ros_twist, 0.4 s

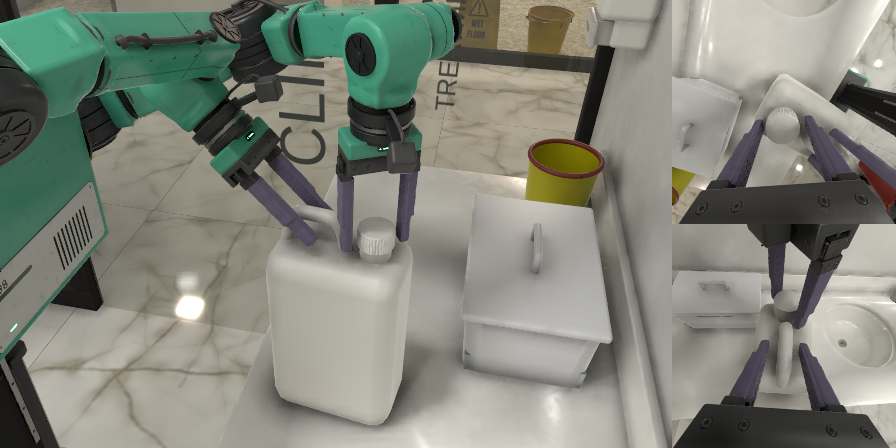R 419 116 297, 71 -9 -70, -12 -99 1, 42. L 494 106 299, -1 0 -100, -87 -49 0, 58. Camera 585 -489 760, -18 78 -60, 97 22 0

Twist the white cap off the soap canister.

right_twist: {linear: {x: 0.001, y: -0.001, z: 0.000}, angular: {x: 0.02, y: 0.01, z: 0.00}}
right_gripper: {position: 0.002}
left_twist: {linear: {x: 0.006, y: 0.001, z: -0.002}, angular: {x: 0.00, y: 0.00, z: 0.00}}
left_gripper: {position: 0.018}
